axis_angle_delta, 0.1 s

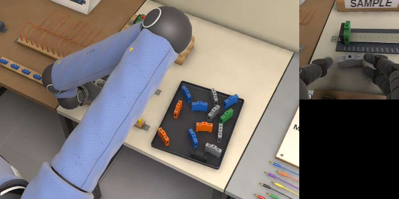R 610 191 854, 67 31 -68, 33 -94 -11, 62, tips 0 -45 177, 15 39 180, -15 40 178. Base. Camera 27 -706 2181, 40 44 -80, 72 -69 -2

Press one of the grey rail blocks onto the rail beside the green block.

position: -0.3 -0.2 0.3; rotation: 0.75 0.65 -0.12 0.5; gripper: 6.4; thumb: 0.0 -0.1 0.0; index: 0.0 0.0 0.0; middle: 0.0 0.4 0.1
base: 0.0 0.0 0.0
